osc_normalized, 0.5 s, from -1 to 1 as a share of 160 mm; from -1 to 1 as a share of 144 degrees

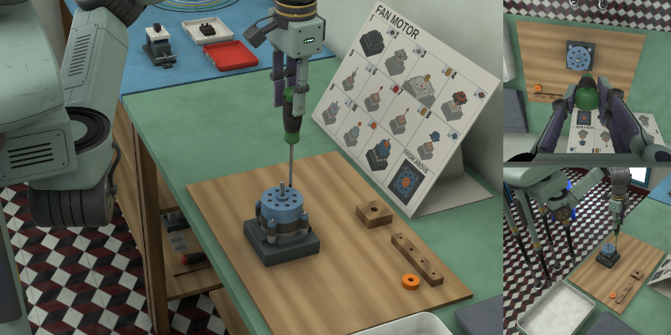R 597 28 282, 0 0 -100, -9 100 0, 31. Base. Camera 122 -944 864, 32 77 -55, 92 -38 0

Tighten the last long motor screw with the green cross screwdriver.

[0.017, -0.014, -0.003, 0.001, 0.002, 0.432, 0.63, 0.000, 0.000, 0.000]
